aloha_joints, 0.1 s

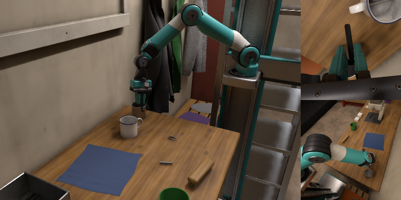R joints 57 52 90 -13 35 78, 561 -514 132, 18 6 -98, 79 -61 11, 15. Torso joints 826. Camera 1586 52 671, -81 -41 -42, -45 89 2
[0.994, 0.901, 1.562, -0.227, 0.617, 1.360, 0.15, 0.826]

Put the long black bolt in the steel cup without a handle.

[1.063, 0.934, 1.447, -0.177, 0.807, 1.021, 0.00, 0.826]
